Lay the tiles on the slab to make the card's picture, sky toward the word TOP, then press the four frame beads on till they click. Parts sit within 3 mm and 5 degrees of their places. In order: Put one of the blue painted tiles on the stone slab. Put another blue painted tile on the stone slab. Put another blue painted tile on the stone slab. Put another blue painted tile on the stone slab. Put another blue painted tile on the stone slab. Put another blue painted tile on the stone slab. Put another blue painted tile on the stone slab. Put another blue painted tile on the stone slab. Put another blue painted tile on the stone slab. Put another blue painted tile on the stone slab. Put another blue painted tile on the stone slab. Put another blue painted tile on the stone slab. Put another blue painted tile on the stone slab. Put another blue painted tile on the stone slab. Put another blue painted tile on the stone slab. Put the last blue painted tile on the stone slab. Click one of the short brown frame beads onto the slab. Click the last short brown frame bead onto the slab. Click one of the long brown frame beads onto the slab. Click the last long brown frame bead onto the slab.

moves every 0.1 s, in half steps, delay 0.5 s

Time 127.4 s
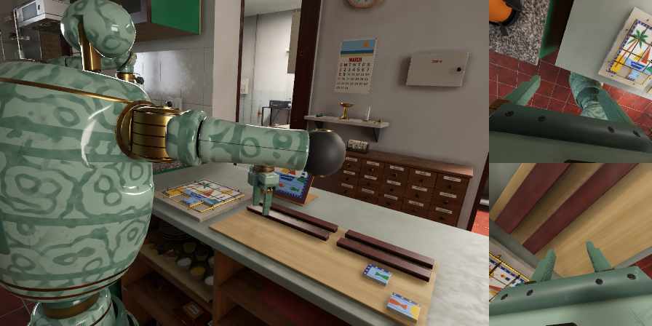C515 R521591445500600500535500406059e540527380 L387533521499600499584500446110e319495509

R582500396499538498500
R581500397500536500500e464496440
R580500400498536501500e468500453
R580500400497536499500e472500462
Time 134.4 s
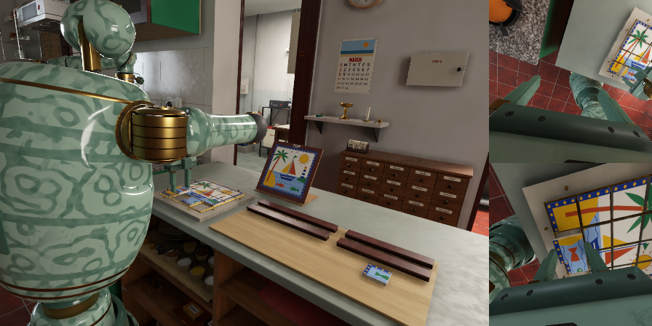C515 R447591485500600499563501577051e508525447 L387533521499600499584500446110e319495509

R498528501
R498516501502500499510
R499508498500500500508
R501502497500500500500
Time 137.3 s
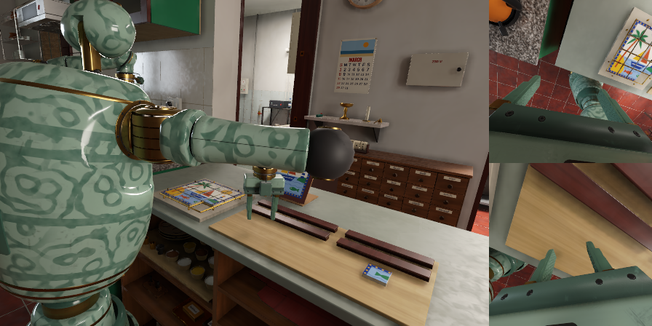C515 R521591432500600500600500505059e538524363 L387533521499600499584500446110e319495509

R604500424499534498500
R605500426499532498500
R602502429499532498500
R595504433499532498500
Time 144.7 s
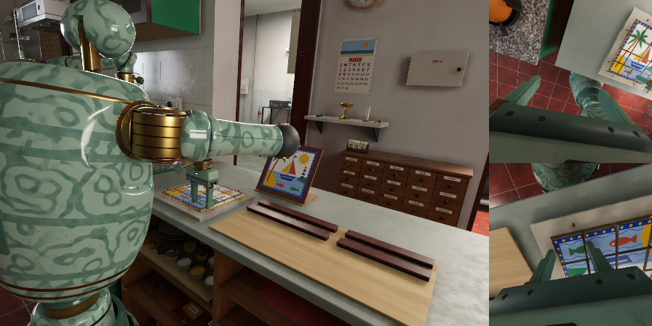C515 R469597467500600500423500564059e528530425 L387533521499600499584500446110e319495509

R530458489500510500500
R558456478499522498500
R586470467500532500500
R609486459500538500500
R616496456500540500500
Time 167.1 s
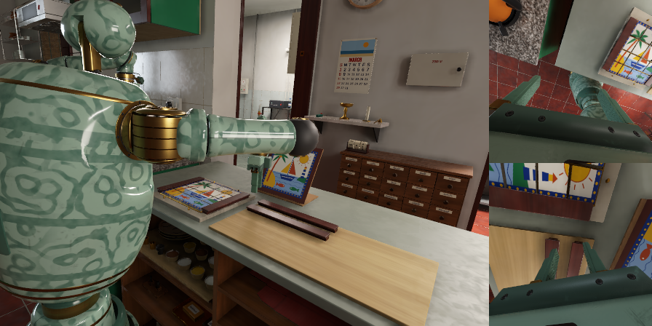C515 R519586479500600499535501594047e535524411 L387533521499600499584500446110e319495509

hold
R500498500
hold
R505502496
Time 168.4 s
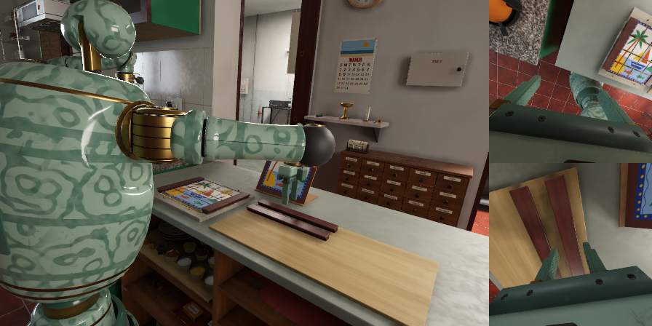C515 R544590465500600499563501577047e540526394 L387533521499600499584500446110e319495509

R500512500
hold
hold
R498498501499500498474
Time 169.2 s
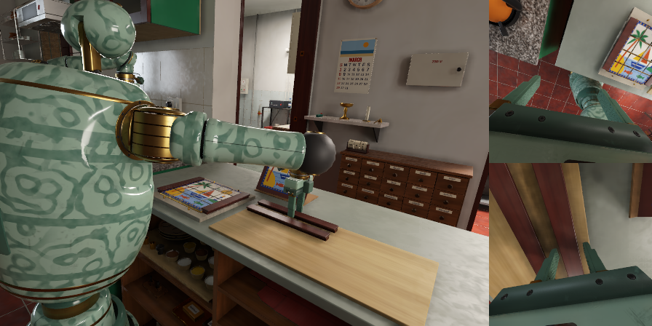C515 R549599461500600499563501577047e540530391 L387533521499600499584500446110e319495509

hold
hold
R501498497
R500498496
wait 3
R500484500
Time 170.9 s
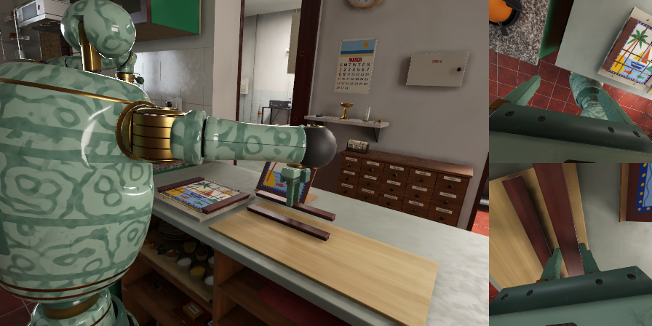C515 R545589464500600499563501577034e540526393 L387533521499600499584500446110e319495509

R416498580
R416498580
R416498580
R419500579
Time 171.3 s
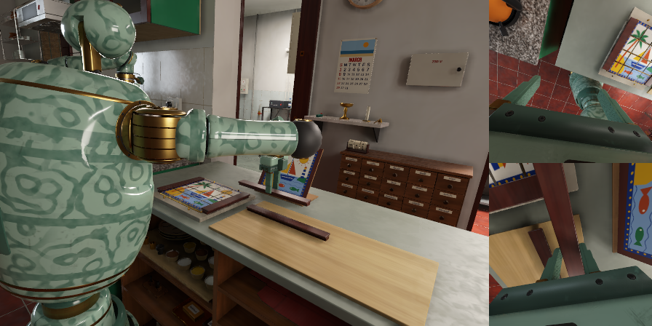C515 R528587481500600498563501577034e536525410 L387533521499600499584500446110e319495509

R420504576
R425510572
R444518554
R465524534
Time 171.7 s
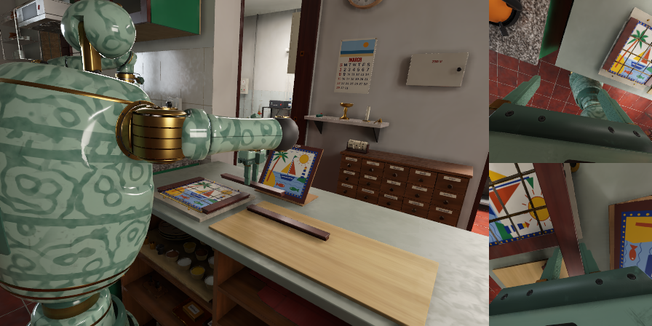C515 R509587499500600498563502577034e525525430 L387533521499600499584500446110e319495509

R485516516
hold
hold
hold
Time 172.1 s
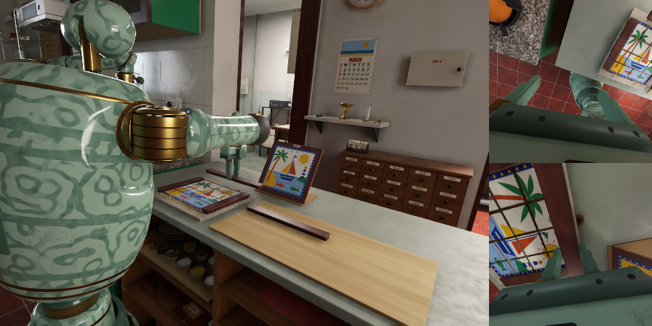C515 R493588514500600498563502577034e508526447 L387533521499600499584500446110e319495509

R502512499
R503526501
R500524500
R500514500
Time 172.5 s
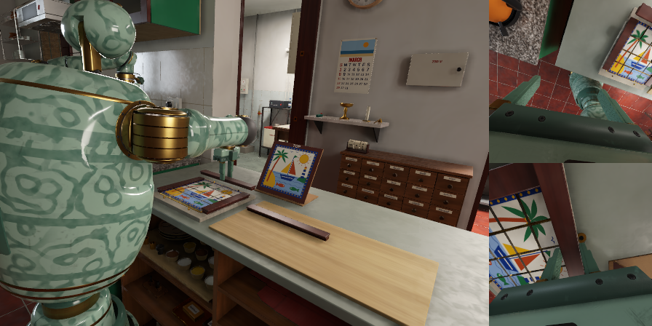C515 R486592521500600498563502577034e501528451 L387533521499600499584500446110e319495509

R499510498
R499510498
hold
hold
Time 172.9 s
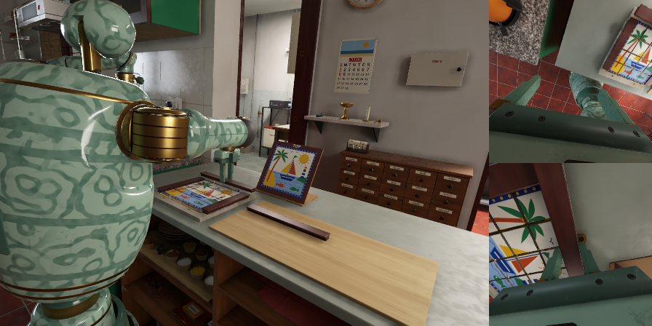C515 R487595521500600498563502577034e500530451 L387533521499600499584500446110e319495509

R501500497
hold
hold
R500500500500500500500
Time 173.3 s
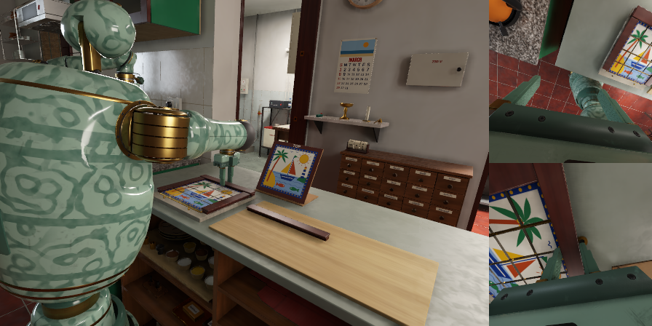C515 R487598521500600498563501577034e500532451 L387533521499600499584500446110e319495509

R500504500
R501516497
R501520497
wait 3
R501510497e501514497
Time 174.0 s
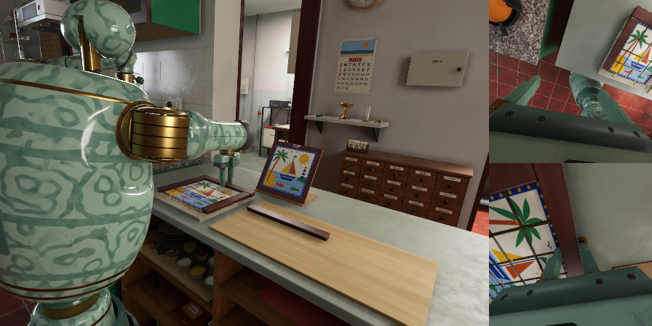C515 R487598521500600499563501577034e500532451 L387533521499600499584500446110e319495509

R499502498
R499496498500500500500
R499494498
hold
hold
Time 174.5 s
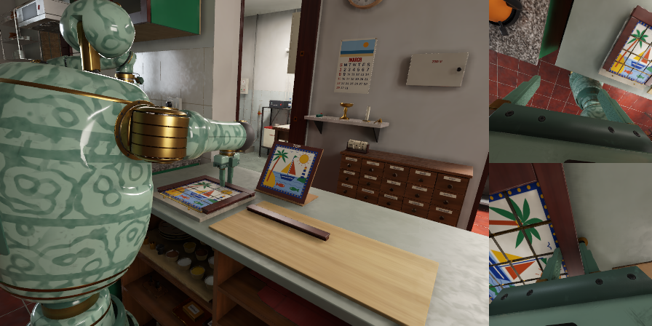C515 R487598521500600499563501577034e500532451 L387533521499600499584500446110e319495509

R499494498500500500513
hold
hold
hold
R501492497
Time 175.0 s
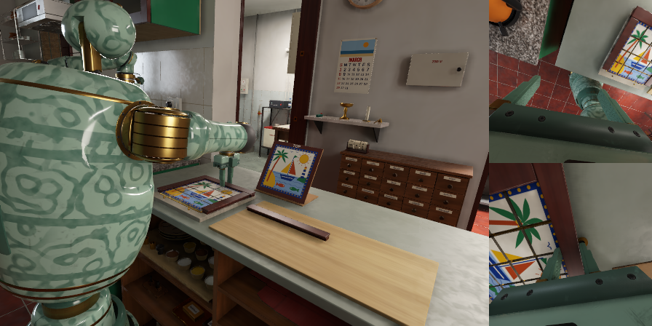C515 R487598521500600499563501577034e500533451 L387533521499600499584500446110e319495509

R499478498
R506462489
R518448468
R535454442
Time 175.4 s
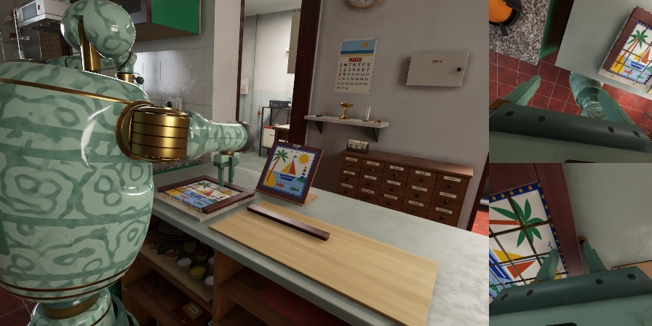C515 R486597521500600499563501577047e500533451 L387533521499600499584500446110e319495509

R551472419
R562488404498500501500
R563496398
R563500397
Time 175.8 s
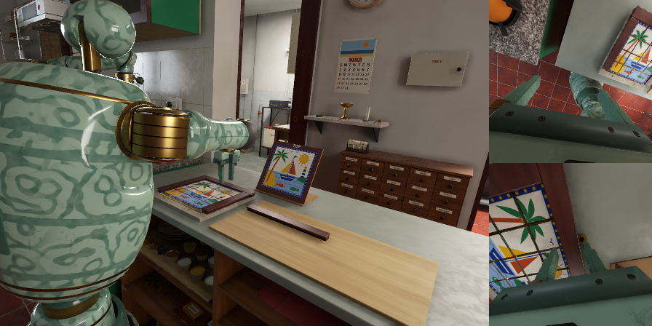C515 R487593520500600499563501577047e502530450 L387533521499600499584500446110e319495509

R563502398
R563502398
R563502398
R563500401e533504395
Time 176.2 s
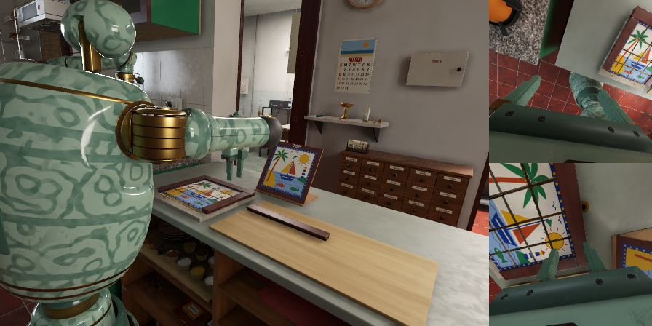C515 R498586504500600500563500577047e520526436 L387533521499600499584500446110e319495509

R562500404
R554502416498500501500
R539502436
R524502461
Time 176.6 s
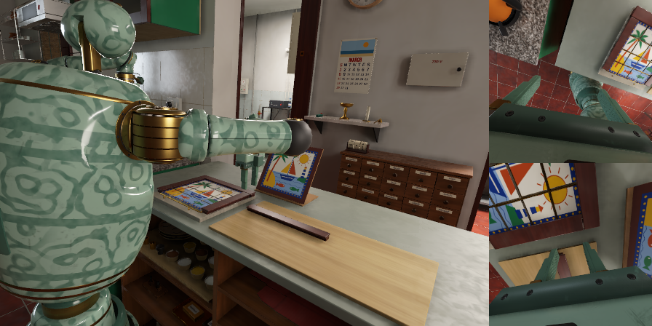C515 R512586482501600500563500577047e534525414 L387533521499600499584500446110e319495509

R510500484
hold
hold
hold
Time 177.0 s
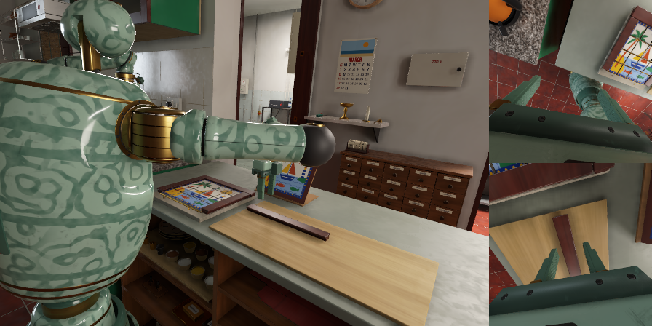C515 R525586462500600500563500577047e540526392 L387533521499600499584500446110e319495509

R509506491
R520512482
R535520471
R543526465
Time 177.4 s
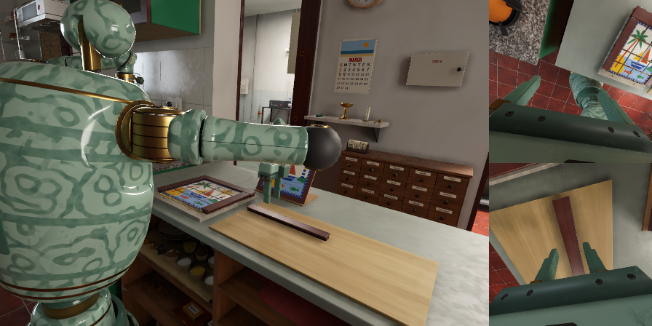C515 R528586457500600499563500577047e540525386 L387533521499600499584500446110e319495509

R539522469
R528520479
R515526489
R505532496
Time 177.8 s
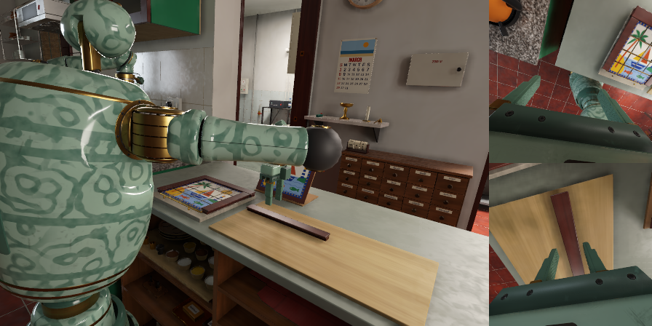C515 R530587455500600499563501577047e540526384 L387533521499600499584500446110e319495509

R499526498
R500516500
R500508500
hold
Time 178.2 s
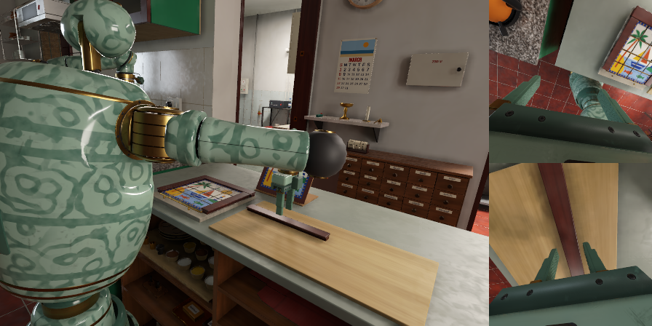C515 R538593449500600499563501578047e540527378 L387533521499600499584500446110e319495509

hold
R499498498500500500474
hold
hold
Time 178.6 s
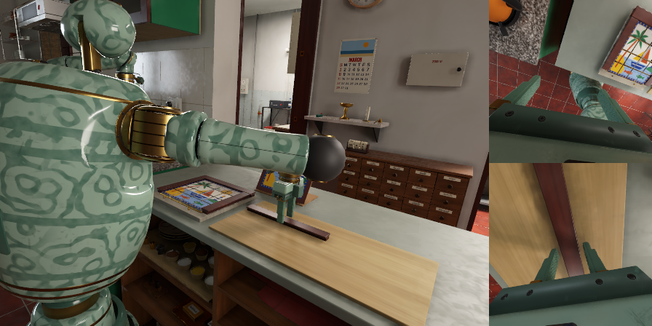C515 R539598448500600499563501577047e540529378 L387533521499600499584500446110e319495509

hold
hold
hold
R498484501
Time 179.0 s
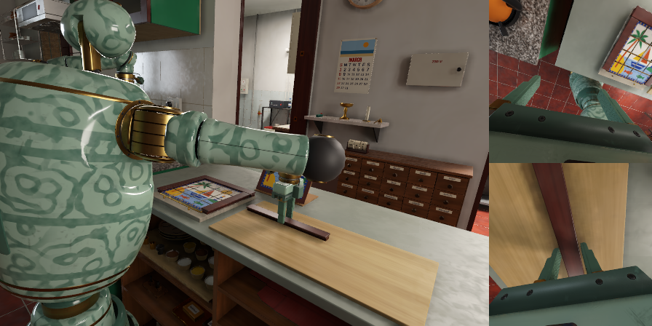C515 R539599448500600499563501577034e540529378 L387533521499600499584500446110e319495509

R494468501
R474450505
R449444513
R415458521
R389480527
R379494529
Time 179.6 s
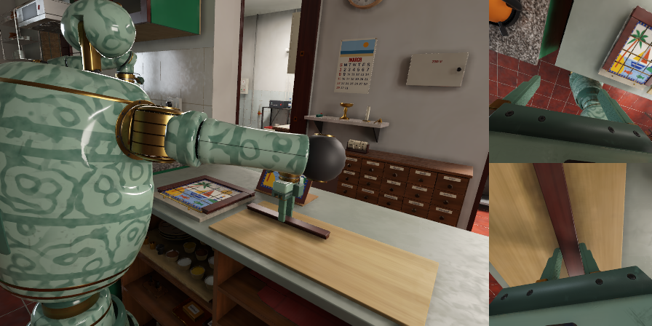C515 R539596448500600499563501577034e540529378 L387533521499600499584500446110e319495509

R377500530
R375500531
R375500531
R377500530
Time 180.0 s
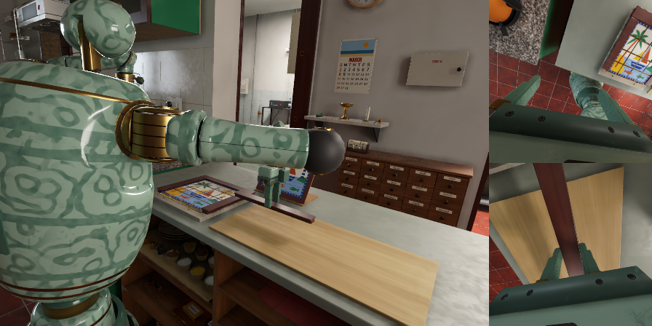C515 R524587452501600499563500577034e540526381 L387533521499600499584500446110e319495509

R377500530
R377500530
R377500530
R382504530
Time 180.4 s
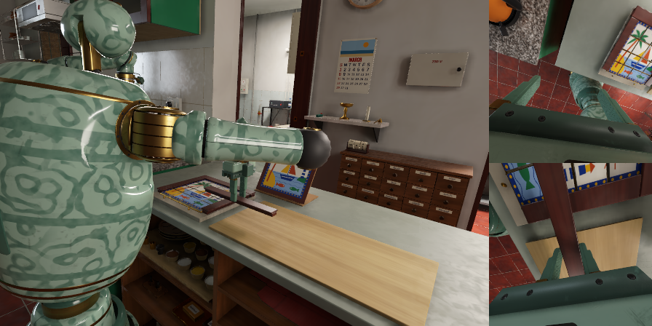C515 R497587459501600499564500577034e539528398 L387533521499600499584500446110e319495509

R390508528
R415514521
R442518513
R470512507
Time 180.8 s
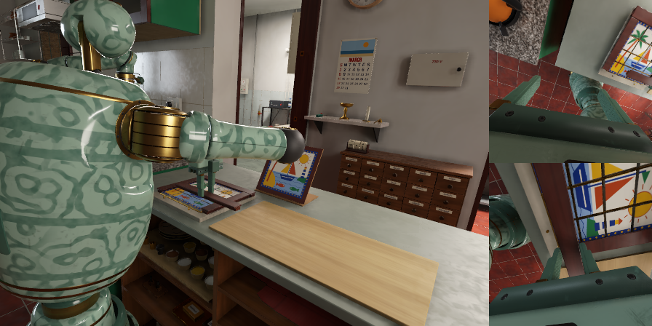C515 R470587466500600499564500577034e530532421 L387533521499600499584500446110e319495509

hold
R500500500
hold
hold
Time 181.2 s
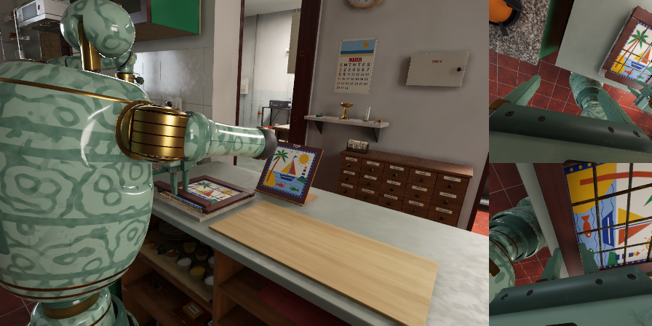C515 R449589471500600499564501577034e515535439 L387533521499600499584500446110e319495509

hold
R502514499
R503526501
R502524499
R500514500
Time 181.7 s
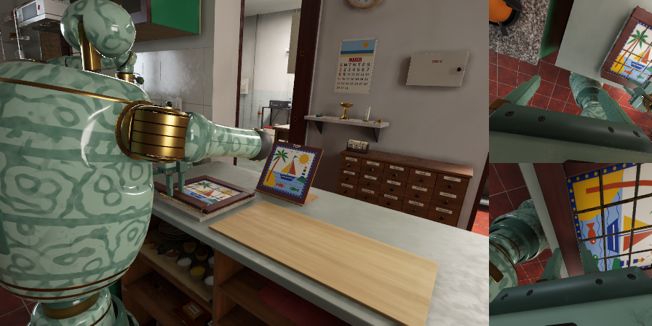C515 R446590472499600500564501577034e512536442 L387533521499600499584500446110e319495509

R499510498
R499512498
hold
hold
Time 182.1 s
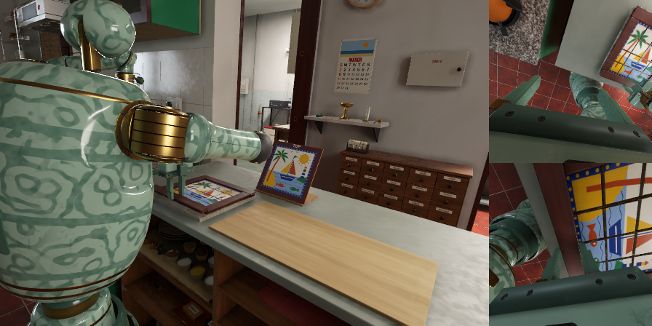C515 R447594472499600500564501577034e512538441 L387533521499600499584500446110e319495509

hold
R500512500
R500520500
R502520499
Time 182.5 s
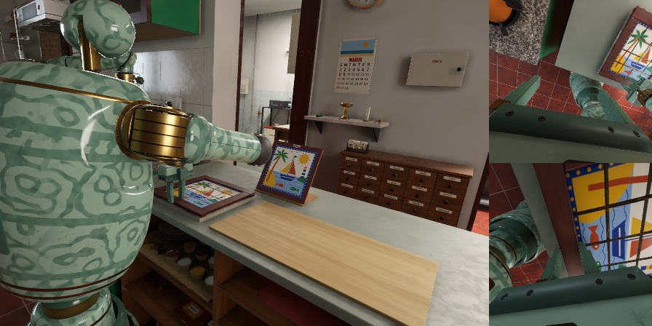C515 R446597472499600500564501577034e512540441 L387533521499600499584500446110e319495509

hold
hold
hold
R501510497
R499502498500500500500
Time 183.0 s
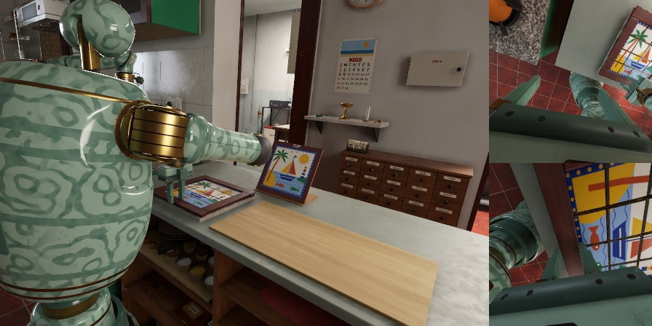C515 R446597472499600500564500577034e512540441 L387533521499600499584500446110e319495509

R499496498
R499494498
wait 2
R499494498500500500513
hold
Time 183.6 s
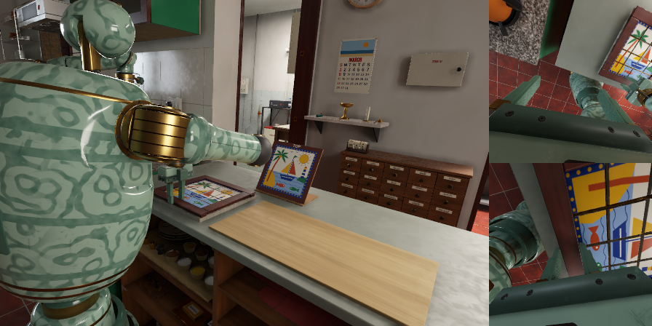C515 R446597472499600500564500577034e512540441 L387533521499600499584500446110e319495509

hold
hold
R500490500
R500474500
R501450497
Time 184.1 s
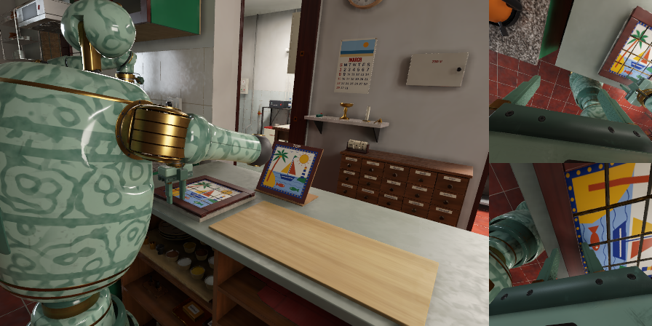C515 R446597472499600500564500577047e512540441 L387533521499600499584500446110e319495509

R502424499
R508402498500500500540e506444504
R519386498499500498540e512434497
R539390498499500498540e525428482
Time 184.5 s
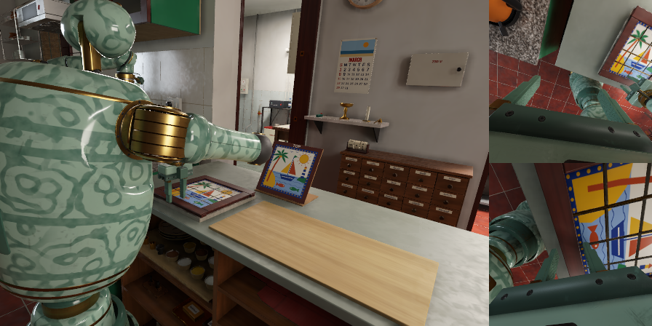C515 R446595472499600500564500577047e512539441 L387533521499600499584500446110e319495509

R565406499500500500530
R590436499
R607470499
R600494498
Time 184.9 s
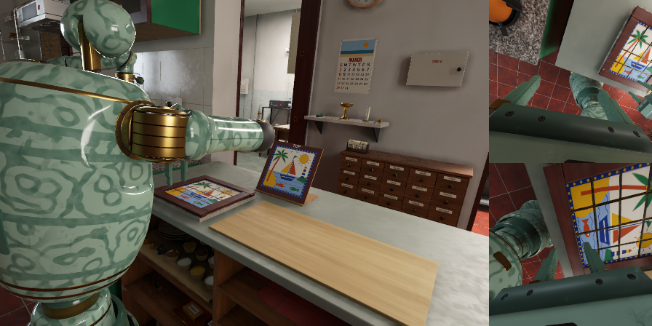C515 R448577472499600501564500577065e513530442 L387533521499600499584500446110e319495509

R576498498
R548498498
R520500500
hold
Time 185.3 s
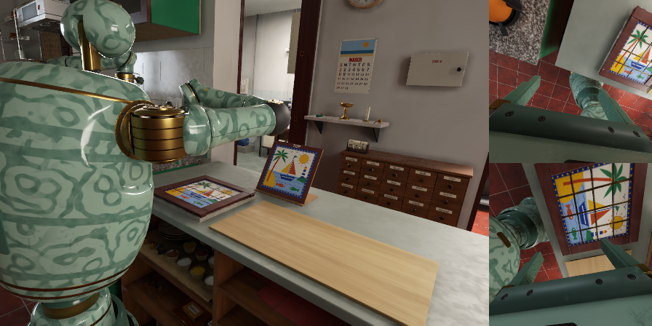C515 R464559472499600501564500577110e522516434 L387533521499600499584500446110e319495509

hold
hold
hold
hold
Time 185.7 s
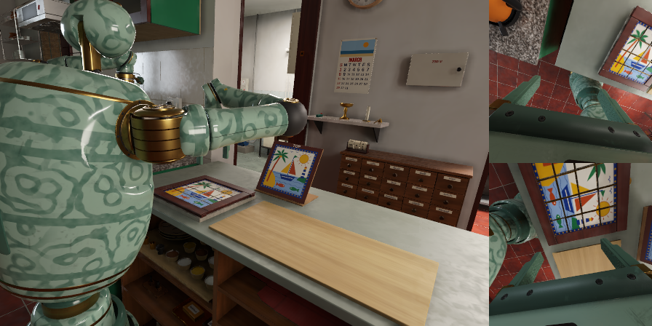C515 R479559472500600500564500577110e530514422 L387533521499600499584500446110e319495509

hold
hold
hold
hold
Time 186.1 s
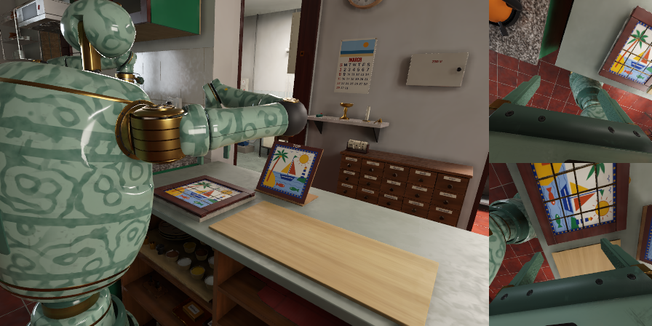C515 R479559472500600500564500577110e530514422 L387533521499600499584500446110e319495509

hold
hold
hold
hold
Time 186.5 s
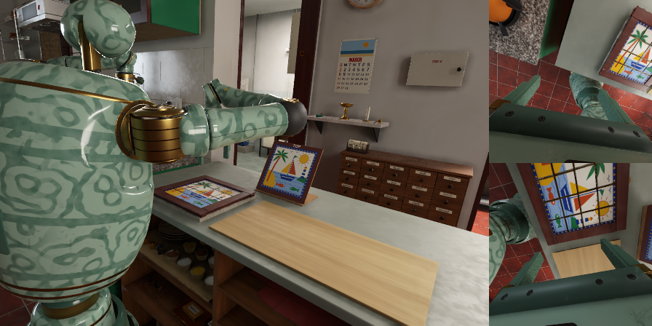C515 R479559472500600500564500577110e530514422 L387533521499600499584500446110e319495509

hold
